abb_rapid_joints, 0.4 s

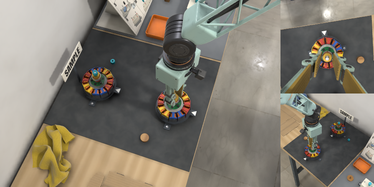R joints -11 45 97 0 38 -153, 830 154 120, 0 0 -100, 29 96 0, 36. Torso joints 165. Camera 731 649 1131, 19 -41 -89, -94 -33 -5
MoveAbsJ [-10.8,44.7,97.0,0.1,38.3,-152.6], vmax, fine, tool0;
g_MoveTo 36.1;
Set_torso [165.2];

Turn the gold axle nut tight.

MoveAbsJ [-10.8,44.8,97.0,0.2,38.3,-152.5], vmax, fine, tool0;
g_MoveTo 16.1;
